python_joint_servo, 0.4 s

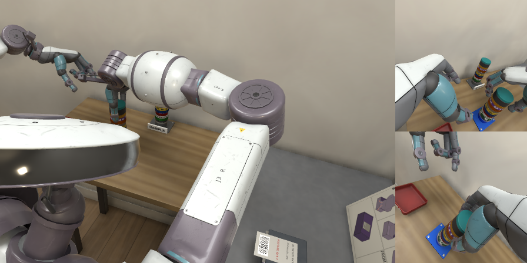R joints 145 -2 -99 93 76 -61 65, 650 362 167, -1 0 -100, 79 61 -1, 63, tips 21 17 153, 30 100 155, 6 100 155. L joints -42 85 86 99 128 -55 12, 652 529 218, 3 -71 -70, -100 -3 -1, 50, tips 21 -10 154, 21 -106 155, 8 -54 93. Torso joints 291. Camera 16 -301 792, 71 36 -61, 53 -84 12
right.servo_j([2.533, -0.027, -1.722, 1.617, 1.334, -1.064, 1.138])
right.gripper.move(0.063)
right.move_thumb(0.021, 0.017, 0.153)
right.move_index(0.030, 0.100, 0.155)
right.move_middle(0.006, 0.100, 0.155)
left.servo_j([-0.733, 1.483, 1.501, 1.724, 2.239, -0.965, 0.202])
left.gripper.move(0.050)
left.move_thumb(0.021, -0.010, 0.154)
left.move_index(0.021, -0.106, 0.155)
left.move_middle(0.008, -0.054, 0.093)
torso.move(0.291)

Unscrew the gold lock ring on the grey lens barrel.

right.servo_j([2.485, -0.201, -1.657, 1.485, 1.253, -1.627, 1.848])
right.gripper.move(0.062)
right.move_middle(0.006, 0.099, 0.155)
left.servo_j([-0.735, 1.485, 1.498, 1.723, 2.239, -0.961, 0.201])
left.move_middle(0.008, -0.054, 0.092)
torso.move(0.292)
